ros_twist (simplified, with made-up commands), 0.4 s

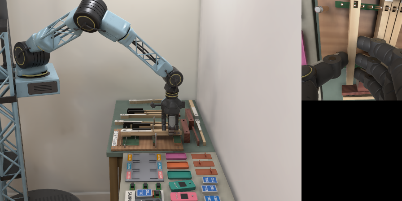R 662 -378 82, 2 9 -100, 28 96 9, 6, tips 0 -16 175, 30 14 178, 0 13 178, -30 13 178. Camera 5 -2009 833, 30 90 -32, 95 -32 0

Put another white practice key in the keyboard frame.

twist: {linear: {x: 0.000, y: 0.000, z: -0.036}, angular: {x: 0.00, y: 0.00, z: 0.00}}
gripper: {position: 0.000}
thumb: {thumb_x: 0.000, thumb_y: -0.003, thumb_z: 0.002}
index: {index_x: 0.000, index_y: 0.000, index_z: 0.000}
middle: {middle_x: 0.000, middle_y: 0.000, middle_z: 0.000}
ring: {ring_x: 0.000, ring_y: -0.003, ring_z: -0.003}
